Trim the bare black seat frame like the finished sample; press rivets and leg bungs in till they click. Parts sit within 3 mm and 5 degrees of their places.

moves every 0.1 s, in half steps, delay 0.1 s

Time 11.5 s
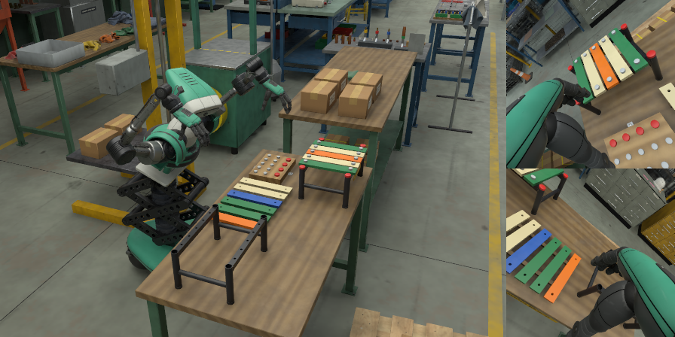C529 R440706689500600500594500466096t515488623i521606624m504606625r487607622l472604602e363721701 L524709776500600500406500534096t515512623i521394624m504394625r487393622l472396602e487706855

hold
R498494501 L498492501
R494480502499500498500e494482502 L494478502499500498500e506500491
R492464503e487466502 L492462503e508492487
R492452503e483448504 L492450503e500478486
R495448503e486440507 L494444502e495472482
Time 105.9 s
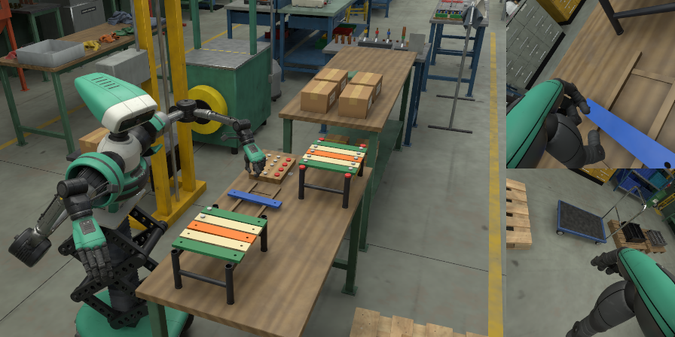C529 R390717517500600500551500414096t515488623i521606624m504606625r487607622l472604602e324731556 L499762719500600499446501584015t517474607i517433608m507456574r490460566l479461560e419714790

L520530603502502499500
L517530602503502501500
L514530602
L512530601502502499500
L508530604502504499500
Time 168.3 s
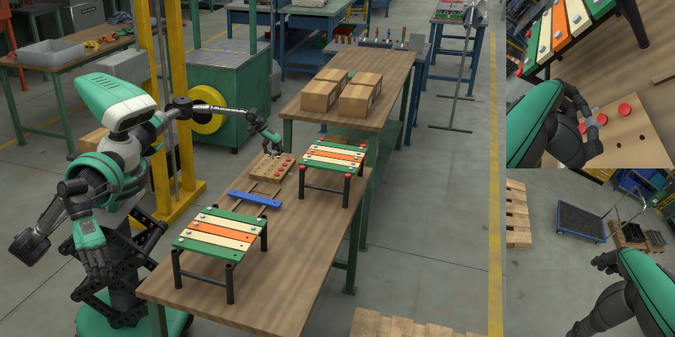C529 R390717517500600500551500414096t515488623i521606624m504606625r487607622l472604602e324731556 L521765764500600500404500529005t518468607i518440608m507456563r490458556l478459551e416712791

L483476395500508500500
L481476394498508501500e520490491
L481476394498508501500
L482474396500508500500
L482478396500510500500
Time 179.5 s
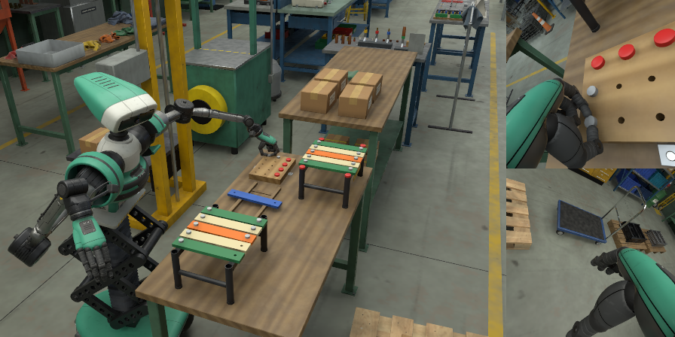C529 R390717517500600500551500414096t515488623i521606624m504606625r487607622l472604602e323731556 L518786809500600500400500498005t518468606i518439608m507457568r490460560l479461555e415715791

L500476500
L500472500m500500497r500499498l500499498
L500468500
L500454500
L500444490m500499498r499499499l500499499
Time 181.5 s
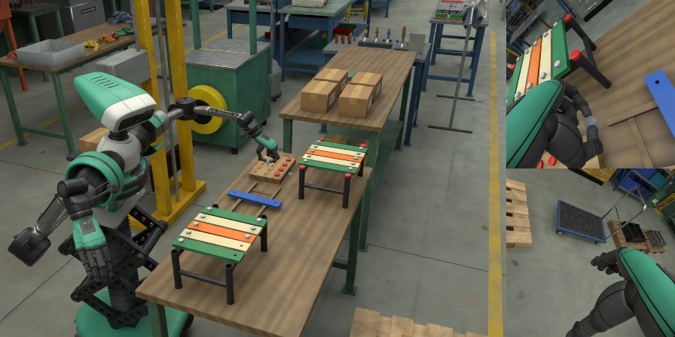C529 R390717517500600500551500414096t515488623i521606624m504606625r487607622l472604602e323730556 L514755728500600500405500531006t518468606i518439608m507455563r490457556l478458551e423712787

L488478391500514500500
L487478393500514500500
L488476394500512500500e551494458
L488478394500512500500e550490453
L487478393499514498500e548492450
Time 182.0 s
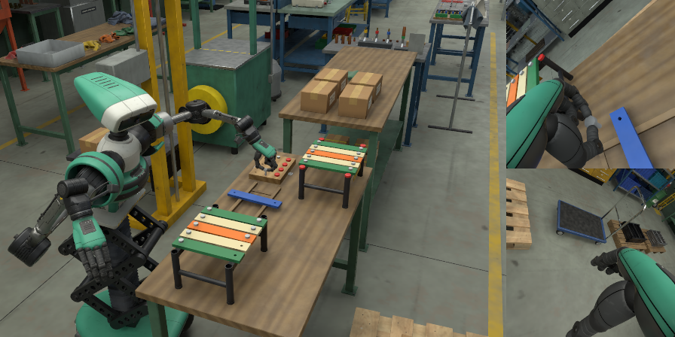C529 R390717517500600500551500414096t515488623i521606624m504606625r487607622l472604602e323731556 L511749699500600501409500542006t518468606i518439608m507455563r490457556l478458551e437711776

L485478394499514498500
L482478393498512501500
L482478393498512501500
L482478393500512500500
L482478393500512500500e538484425
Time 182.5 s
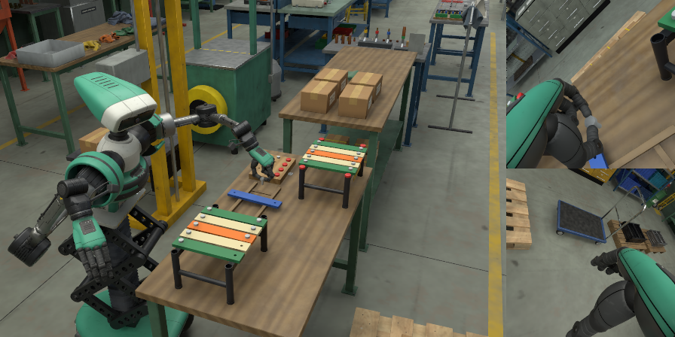C529 R390717517500600500551500414096t515488623i521606624m504606625r487607622l472604602e323731556 L506744669499600500415499553006t518468606i518439608m507455563r490457556l478458551e449710758

L482478393499514498500e533482421
L481478394499514498500e528486420
L481478394499514498500e523486416
L481484394500512500500e518488413
L480488393500512500500e511490410
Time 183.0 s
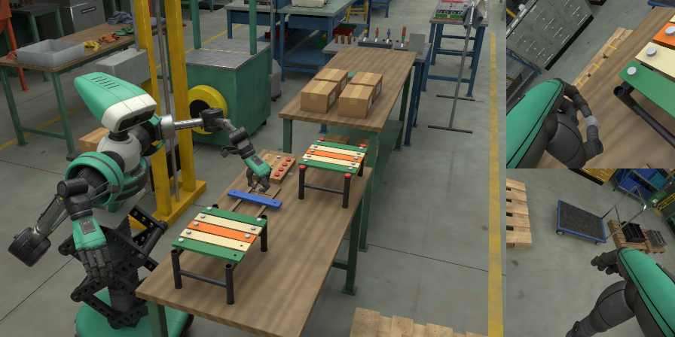C529 R390717517500600500551500414096t515488623i521606624m504606625r487607622l472604602e323731556 L501738640500600500422499563006t518468606i518439608m507455563r490457556l478458551e456705735

L477492392499512498500e505492409
L477494392499514498500e499492406
L475498393499514498500
L475500393497514499500
L475506393497512499500
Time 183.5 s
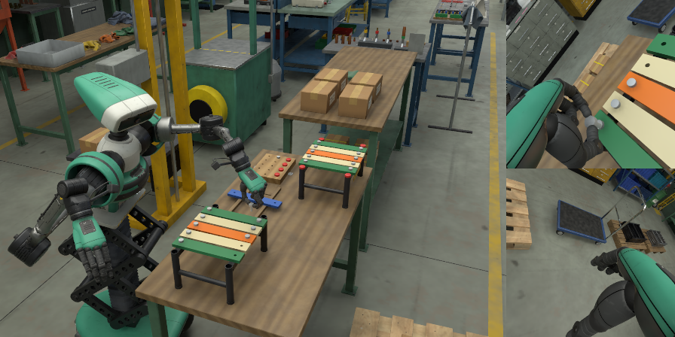C529 R390717517500600500551500414096t515488623i521606624m504606625r487607622l472604602e323731556 L494737610499600500431499573006t518468606i518439608m507455563r490457556l478458551e455704709

L475510393499512498500e467488399
L475514393499512498500e456484397
L477516399499512498500e444496398
L482524425499510498500
L489526452
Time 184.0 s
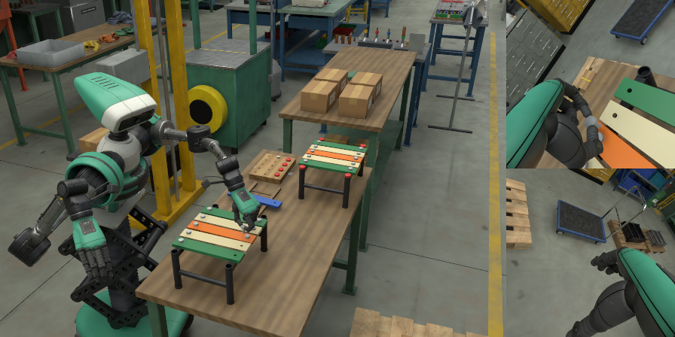C529 R390717517500600500551500414096t515488623i521606624m504606625r487607622l472604602e323731556 L488742584499600501440499580006t518468606i518439608m507455563r490457556l478458551e443703682

L495518479
L499506496
hold
hold
L500508500497500502500
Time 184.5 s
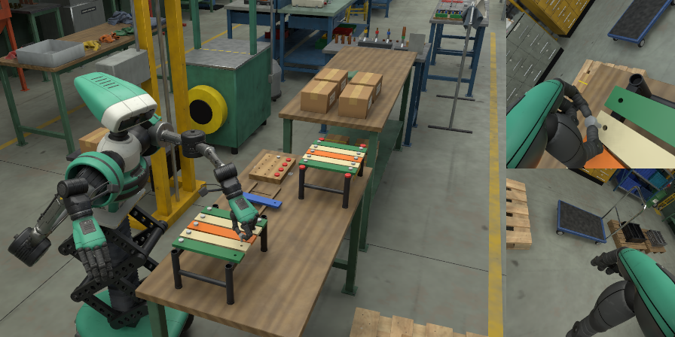C529 R390717517500600500551500414096t515488623i521606624m504606625r487607622l472604602e323731556 L487744581500600500440500580006t518468606i518439608m507455563r490457556l478458551e440704678

L500516500495500503500
L501518502
L501516502498500501500
L500516500
L499514498
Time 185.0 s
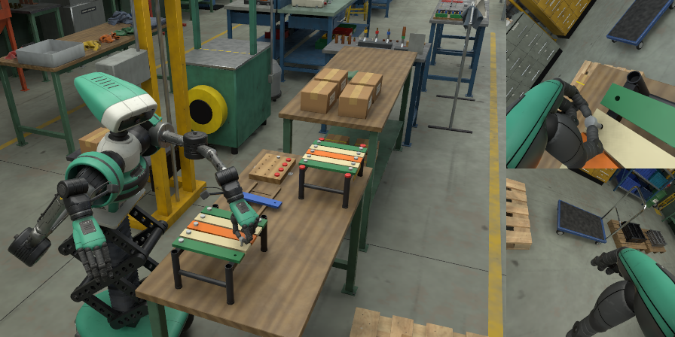C529 R390717517500600500551500414096t515488623i521606624m504606625r487607622l472604602e323731556 L487749581498600498440501580006t518468606i518439608m507455563r490457556l478458551e442707680

L498508497
L497504495
hold
hold
L500498500
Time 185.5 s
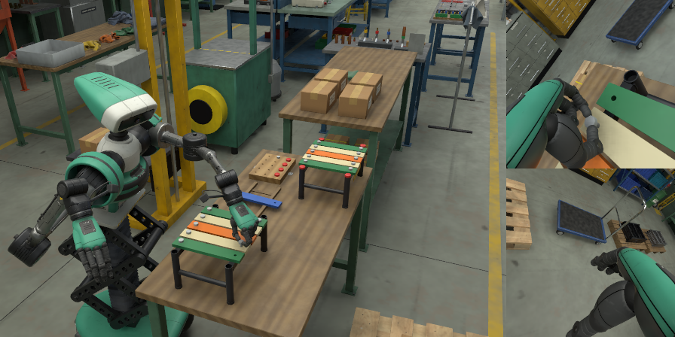C529 R390717517500600500551500414096t515488623i521606624m504606625r487607622l472604602e323731556 L487750580498600498440501580006t518468606i518439608m507455563r490457556l478458551e441708679

hold
hold
L500504500
L500508500
L500514500
L500514500
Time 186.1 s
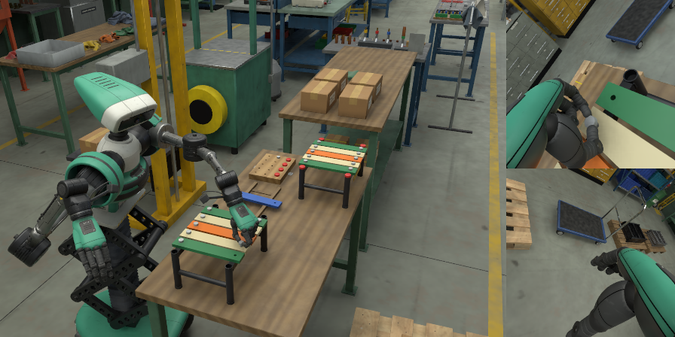C529 R390717517500600500551500414096t515488623i521606624m504606625r487607622l472604602e323731556 L487752580498600498440501580006t518468606i518439608m507455563r490457556l478458551e441709679

L500510500
hold
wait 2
L500498500t500498499i501504498
L500496500t500499500i500501500
Lt500501500i500499500
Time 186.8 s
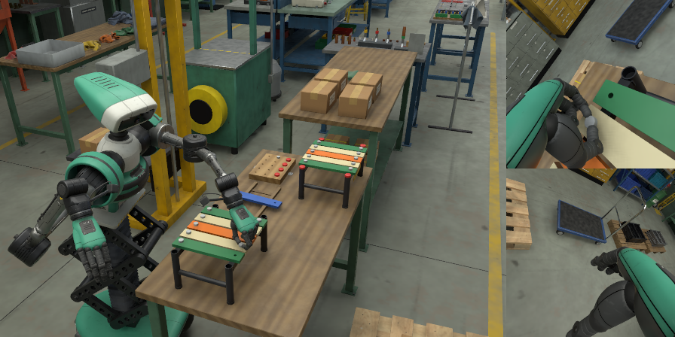C529 R390717517500600500551500414096t515488623i521606624m504606625r487607622l472604602e323731556 L487753580498600498440501580006t518468606i518440608m507455563r490457556l478458551e441709679

L501492502t500502500i500498500
L501474509t500503500i500497500
L503458522500498500500t500504500i500497499
L511460555500490500500t499504500i499495500m500501504r500502504l500501503e541476567
L518470590500484500500m500502507e556478600
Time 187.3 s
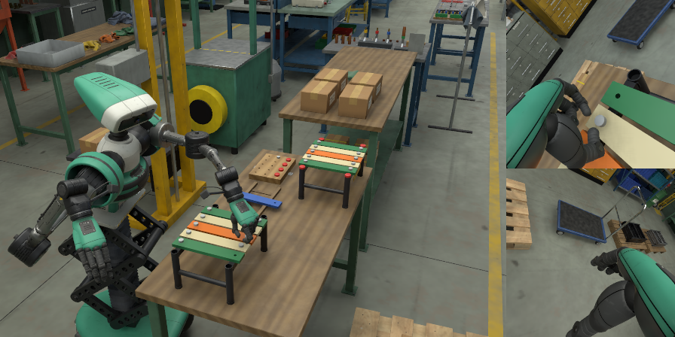C529 R390717517500600500551500414096t515488623i521606624m504606625r487607622l472604602e323731556 L488746585499600497437501578012t518472606i518435608m507455564r490457556l478459551e446706686

L519484608500482500500m500502507r500502507l501502506e553484612
L520490610501482502500i500499500m500500506r500500504l500501503e539492606
L519494608501480502500m500500505r500500504e528490600
L519498608501480502500l500500502
L519500608503480501500r500500502
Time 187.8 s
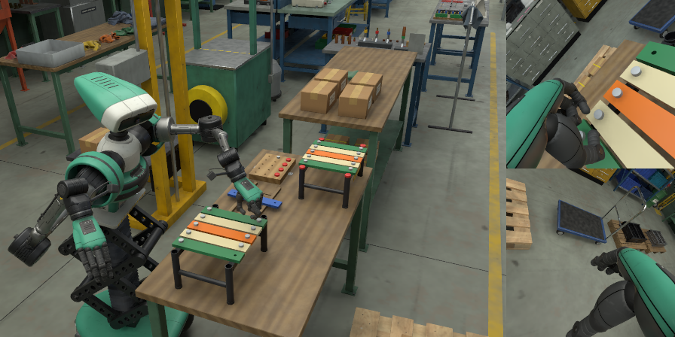C529 R390717517500600500551500414096t515488623i521606624m504606625r487607622l472604602e323731556 L493743614500600497424502565014t517474606i517432608m507457573r490459564l478460556e456703715

L520504607501480502500r500500502
L522506609501482502500l501500502
L522510609503482501500r500501501e492500588
L520514607503480501500r500501501e487500584
L519516606501480502500e482504583
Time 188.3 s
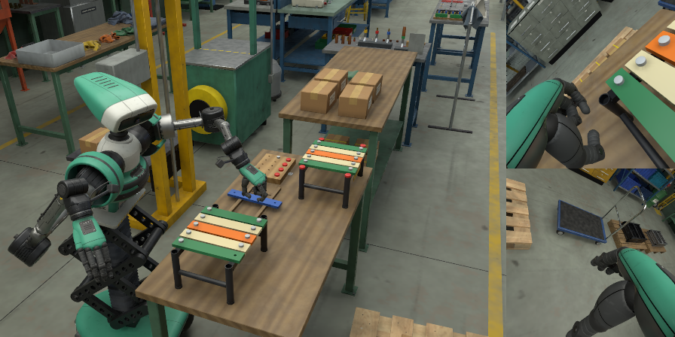C529 R390717517500600500551500414096t515488623i521606624m504606625r487607622l472604602e323731556 L499745644501600497414502551014t517474606i517432608m507457574r490460566l479460559e455704740

L519520606501482502500e478510578
L519522606501482502500e473510574
L519522606501480502500e469510572
L520520603501480502500e466510570
L520524603503482501500e464510564
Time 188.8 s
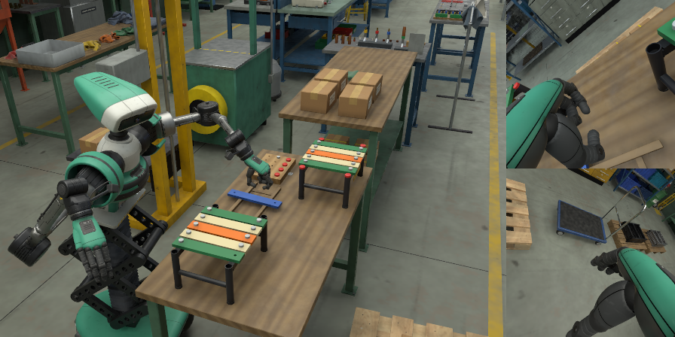C529 R390717517500600500551500414096t515488623i521606624m504606625r487607622l472604602e323731556 L504751673500600497406501534014t517474606i517432608m507457574r490460566l479460559e448706761

L520522603503482501500
L520522603501482502500
L520522603501480502500
L519522606502480499500
L519522606502482499500
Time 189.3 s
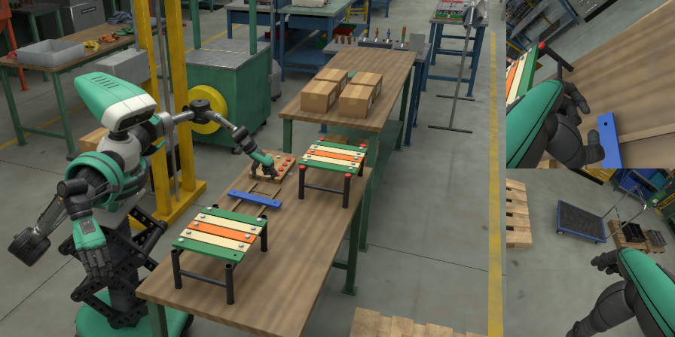C529 R390717517500600500551500414096t515488623i521606624m504606625r487607622l472604602e323731556 L510757701500600498401500517014t517474606i517432608m507457574r490460566l479460559e436710776

L520522603501482502500
L520522603501480502500e461500534
L520522603500480500500e461498532
L521520605500480500500e465502524
L521520605502482499500
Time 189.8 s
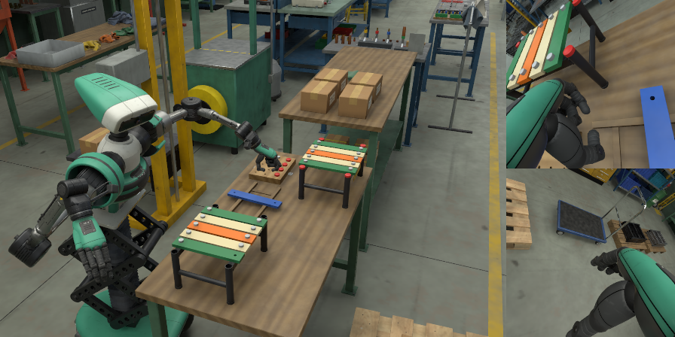C529 R390717517500600500551500414096t515488623i521606624m504606625r487607622l472604602e324731556 L516763730500600498400500499014t517474606i517432608m507457574r490460566l479460559e425711785

L518522604502482499500
L518526604500480500500
L523520603500480500500
L523522603503482501500
L520522603502482499500
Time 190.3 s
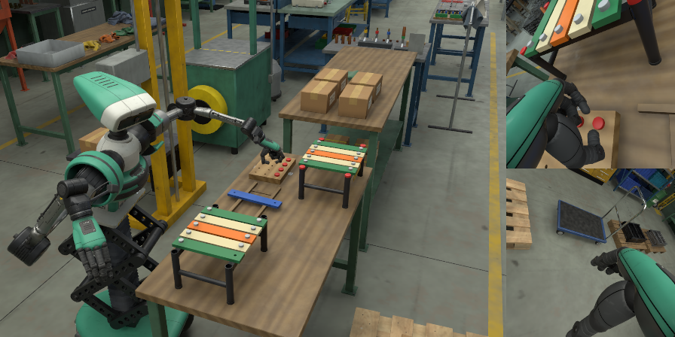C529 R390717517500600500551500414096t515488623i521606624m504606625r487607622l472604602e323730556 L521769758500600499402499481014t517474606i517432608m507457574r490460566l479460559e419712789

L518522604502480499500
L518520604502480499500
L520522603500482500500
L521522605500480500500
L521524602502478499500
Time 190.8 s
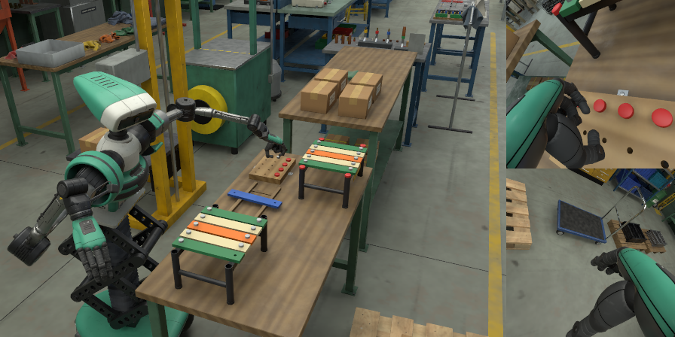C529 R390717517500600500551500414096t515488623i521606624m504606625r487607622l472604602e323730556 L526776787500600499407499464014t517474606i517432608m507457574r490460566l479460559e420713789

L520528596502478499500e529504485
L514532573503486501500
L510526546502494499500
L503518522
hold
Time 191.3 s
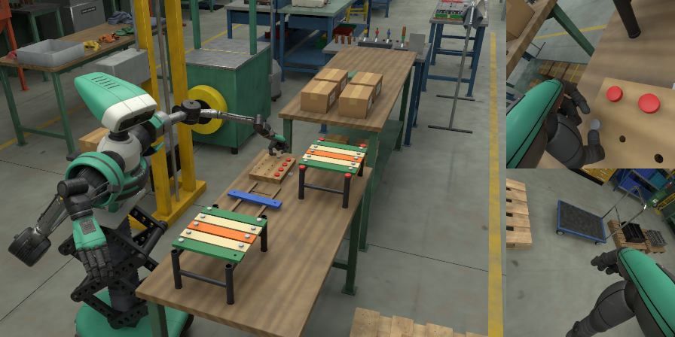C529 R390717517500600500551500414096t515488623i521606624m504606625r487607622l472604602e323731556 L530783804500600500411500454014t517474606i517432608m507457574r490460566l479460559e425715785

hold
hold
hold
hold
L500508500
L498518501
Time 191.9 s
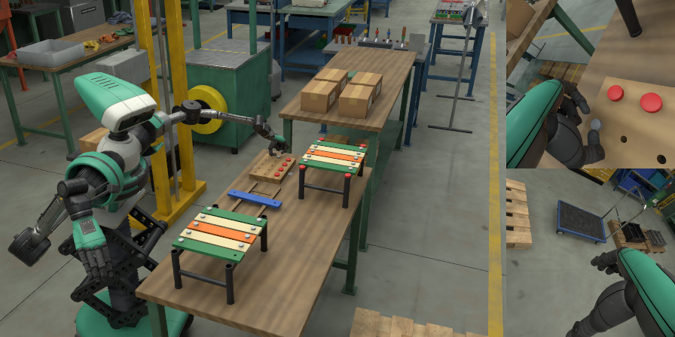C529 R390717517500600500551500414096t515488623i521606624m504606625r487607622l472604602e323731556 L530783804500600500411500454014t517474606i517432608m507457574r490460566l479460559e425715785

L500522500
L500518500t500497500i500503500
L500512500t501495500i501505500
hold
Li500505500
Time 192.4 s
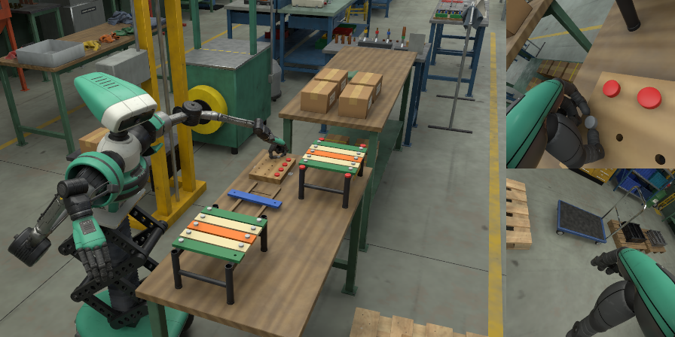C529 R390717517500600500551500414096t515488623i521606624m504606625r487607622l472604602e323731556 L530787804500600500411500454009t517471606i518436607m507457574r490460566l479460559e426716785

Li500505500
Lt500499500
Lt500501500i500501500
Lt500499499i500502499m500500499r500500498l500500499
Lt500496498i501504498m500500497r500500497l500500497
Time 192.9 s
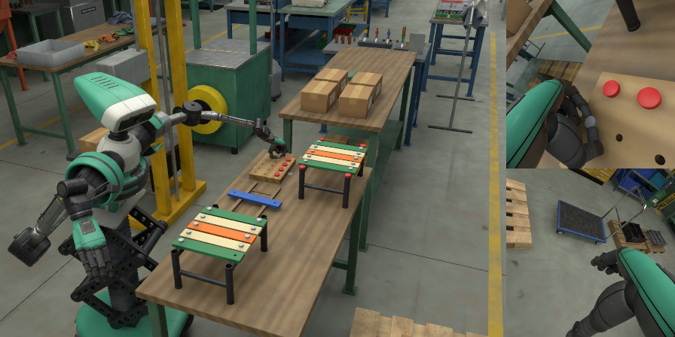C529 R390717517500600500551500414096t515488623i521606624m504606625r487607622l472604602e323731556 L530787804500600500411500454006t518470606i518439607m507457574r490460566l479460559e426716785

Lt500495498i501504498
Lt500494498i501506498m500500497r500500497
L500500500m500500497r500500497l501499498
L500488500m500500497l501499498
L500472500m500500497r500500497l501499498
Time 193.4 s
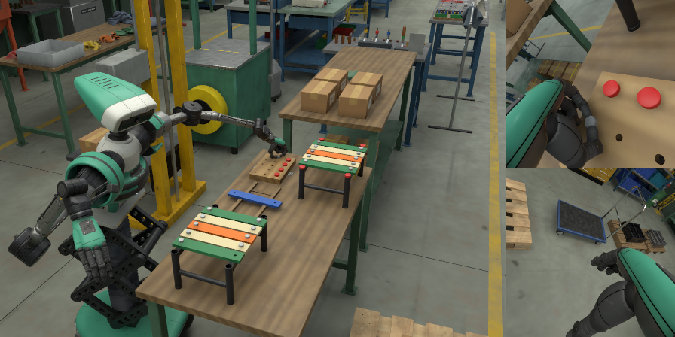C529 R390717517500600500551500414096t515488623i521606624m504606625r487607622l472604602e323731556 L529787804500600500411500454005t518468606i518440608m507457569r490460561l479460555e426716785

L500446500m500500497l500500498
L500424500m500500497r500500497l500500498
L500410500
L499404498i501507497m500499497r500499498l500499498
L498400501
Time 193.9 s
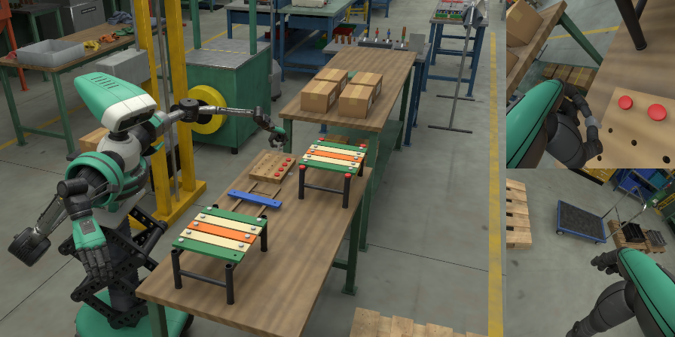C529 R390717517500600500551500414096t515488623i521606624m504606625r487607622l472604602e323731556 L529766804500600500411500454005t518468606i518440608m507456565r491460558l479459552e423712787

L500400500
L500400500m500499499r499499499
L502404499
L502420499e512478492
L500440500t501495497r500498499e510478493
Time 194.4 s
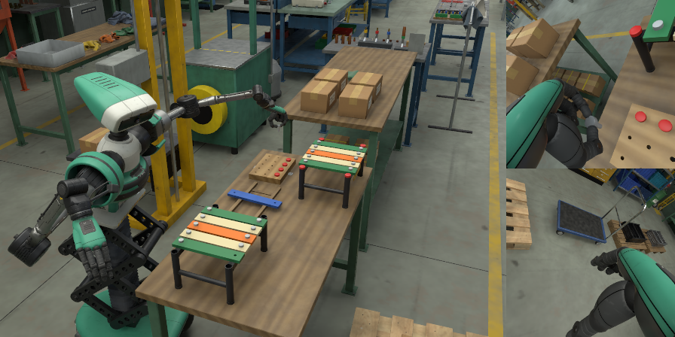C529 R390717517500600500551500414096t515488623i521606624m504606625r487607622l472604602e323731556 L530741804500600500411500454005t518468606i518440608m507455563r490459556l478458551e424707786

L499466503
hold
hold
hold
hold
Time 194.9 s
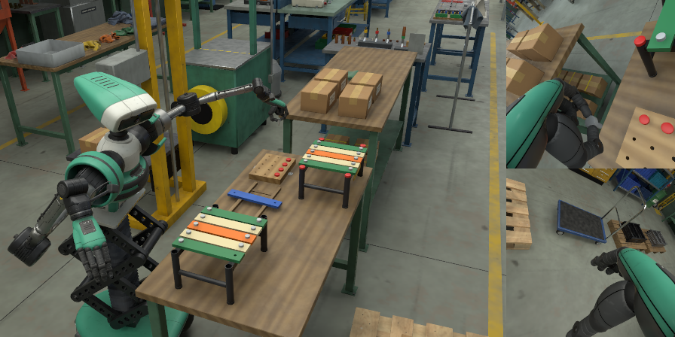C529 R390717517500600500551500414096t515488623i521606624m504606625r487607622l472604602e323730556 L530737804500600500411500454005t518468606i518440608m507455563r490457556l478458551e425705786

hold
B501499495
B503495481
L501498497 B506490463
L502496492503500501500 B508487452
B509487451
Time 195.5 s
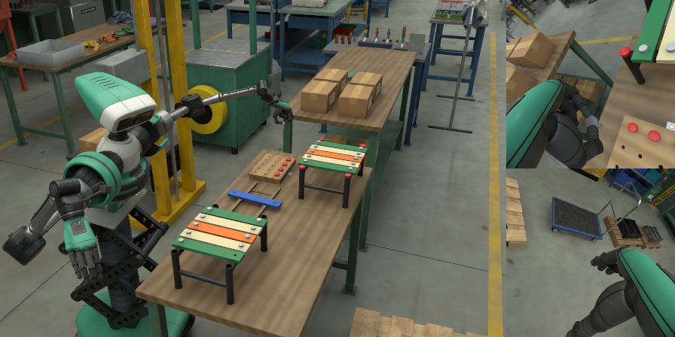C529 R379717513500600500544500410096t515488623i521606624m504606625r487607622l472604602e313730556 L540737788500600499408500461005t518468606i518440608m507455563r490457556l478458551e436705775

B507490460
B504494477
hold
hold
hold
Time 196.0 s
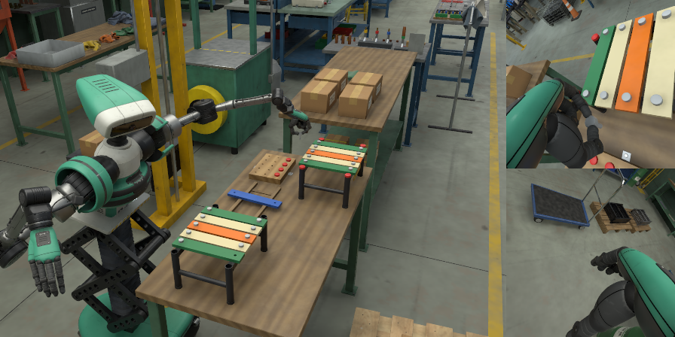C529 R364717506500600500535500406096t515488623i521606624m504606625r487607622l472604602e305730556 L551737764500600501405500470005t518468606i518440608m507455563r490457556l478458551e445705765

hold
hold
hold
hold
L498500497
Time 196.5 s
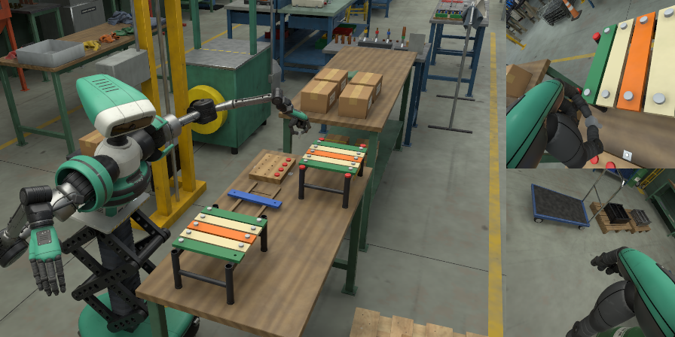C529 R365717506500600500535500406096t515488623i521606624m504606625r487607622l472604602e305730556 L551737764500600500405500470005t518468606i518440608m507455563r490457556l478458551e445705765

L490498475500504500500
L481498448500510500500
L472498420500514500500
L465498403500516500500
L463498397498518501500
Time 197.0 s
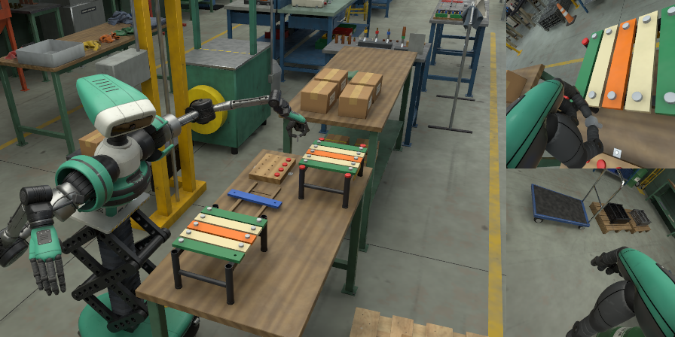C529 R365717506500600500535500406096t515488623i521606624m504606625r487607622l472604602e305730556 L547737751500600501403500477005t518468606i518440608m507455563r490457556l478458551e442706767

L463498397498520501500
L462500395498520501500
L462500395498520501500
L463498394500520500500t499495498i501507496e512490492
L463500394500520500500e514492485
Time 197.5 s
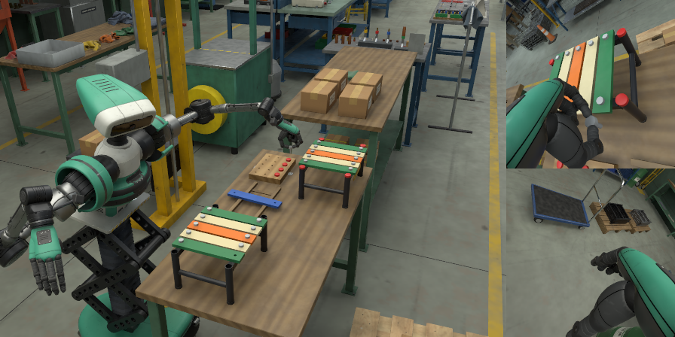C529 R365717506500600500535500406096t515488623i521606624m504606625r487607622l472604602e305730556 L536736723500600500400500495005t518468606i518440608m507455563r490457556l478458551e442706767

L462498395498520501500e521496481
L462500395499520503500e522494480
L463500397498518501500
L463500397498518501500
L463498397500520500500
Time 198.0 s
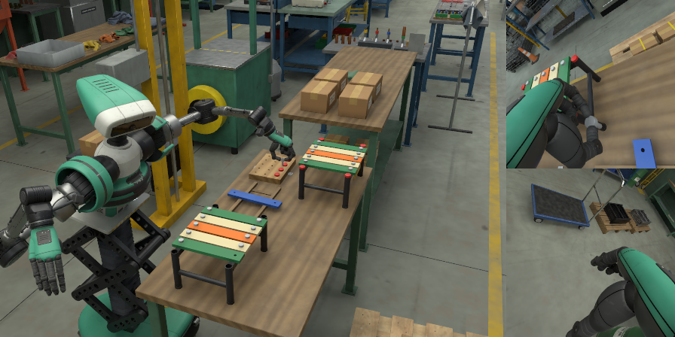C529 R365717506500600500535500406096t515488623i521606624m504606625r487607622l472604602e306731556 L526736694500600500401500513005t517468606i518440608m507455563r490457556l478458551e449705761

L463498397500520500500
L462500395498518501500
L462502395498518501500e532488451
L463500397500520500500
L463498397500520500500
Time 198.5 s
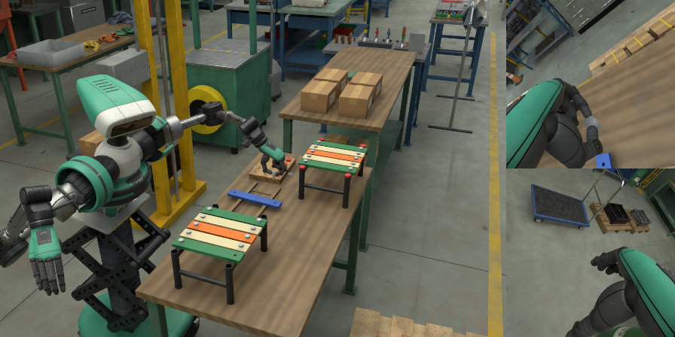C529 R365717506500600500535500406096t515488623i521606624m504606625r487607622l472604602e305730556 L516736665500600500405500531005t517468606i518440608m507455563r490457556l478458551e458702748

L463500397500518500500
L465498396499518498500e526490436
L465500396497520499500e524492430
L463498397498520501500e521492428
L461500398500518500500e517494423
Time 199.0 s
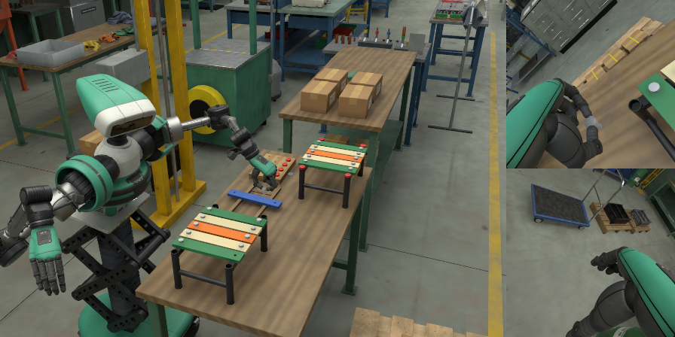C529 R365717506500600500535500406096t515488623i521606624m504606625r487607622l472604602e305731556 L506737637500600500412500548005t517468606i518440608m507455563r490457556l478458551e465700729

L462498395499518498500e512492419
L462500395498520501500e508496417
L463500397498520501500e503496416
L463500397499518498500
L463500397499518498500
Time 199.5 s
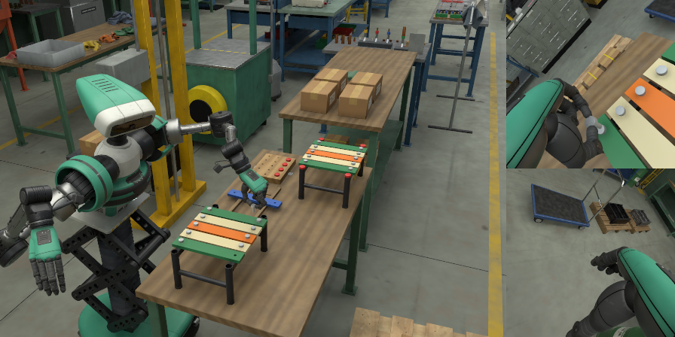C529 R365717506500600500535500406096t515488623i521606624m504606625r487607622l472604602e305730556 L496736608499600500422499563005t517468606i518440608m507455563r490457556l478458551e466699705

L463506397499518498500
L463510397497520499500t501496498
L464516398497520499500e474506413
L466520402499518498500e467506416
L472518417499514498500
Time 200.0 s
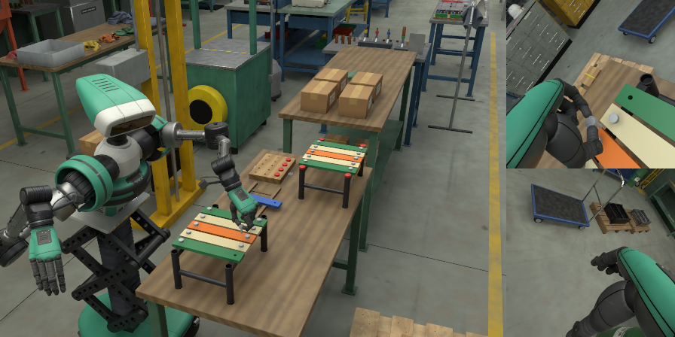C529 R365717506500600500535500406096t515488623i521606624m504606625r487607622l472604602e305730556 L486740580500600500435499576005t518468607i518440608m507455563r490457556l478458551e460701680

L480516439499512498500
L488508469
L497502492
hold
hold
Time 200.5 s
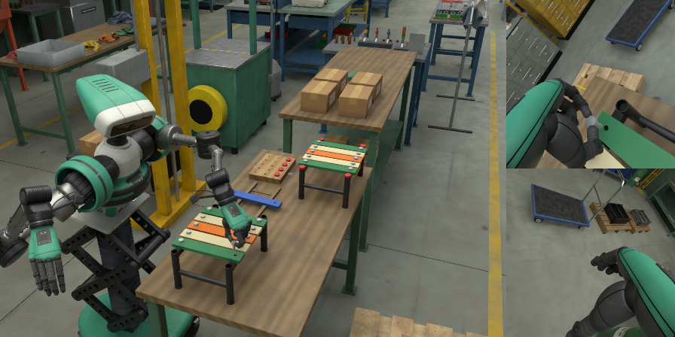C529 R365717506500600500535500406096t515488623i521606624m504606625r487607622l472604602e305730556 L482742569500600500440500580005t518468607i518440608m507455563r490457556l478458551e456703673

L501508502498500501500
L503516501
L503518501497500499500
L502518499497500499500
L500518500
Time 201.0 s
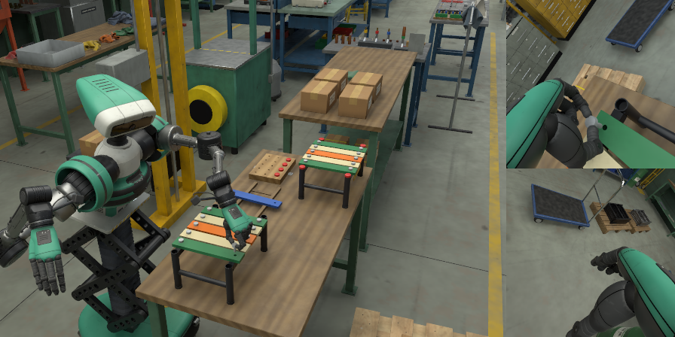C529 R365717506500600500535500406096t515488623i521606624m504606625r487607622l472604602e305730556 L482746569500600499440501580005t518468607i518440608m507455563r490457556l478458551e456705674

L500516500
L500516500
L500514500
L500508500
L499504498
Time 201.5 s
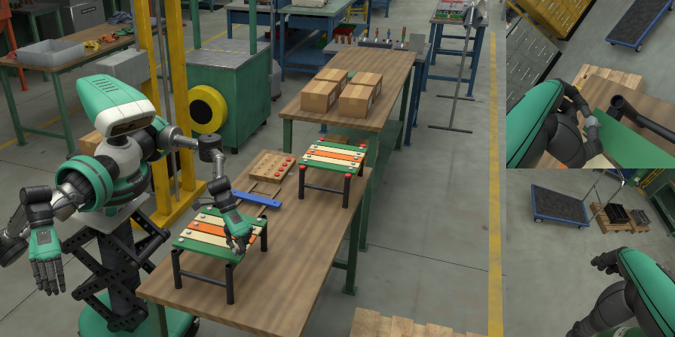C529 R365717506500600500535500406096t515488623i521606624m504606625r487607622l472604602e305730556 L482750569500600498440501580005t518468607i518440608m507455563r490457556l478458551e457707674

hold
hold
hold
L498498497
L497498495
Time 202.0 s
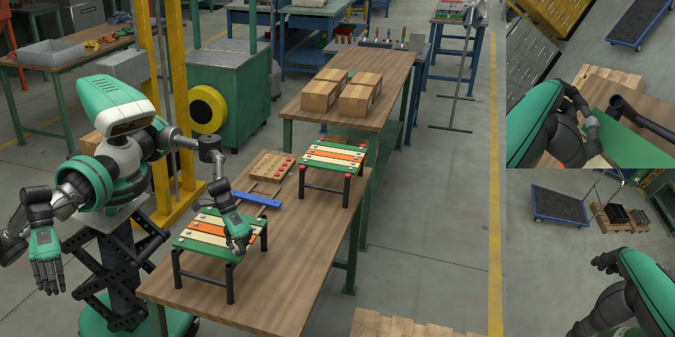C529 R365717506500600500535500406096t515488623i521606624m504606625r487607622l472604602e305730556 L482750568500600498440501580005t518468607i518440608m507455563r490457556l478458551e456707673

hold
L499500498
hold
hold
L499500503
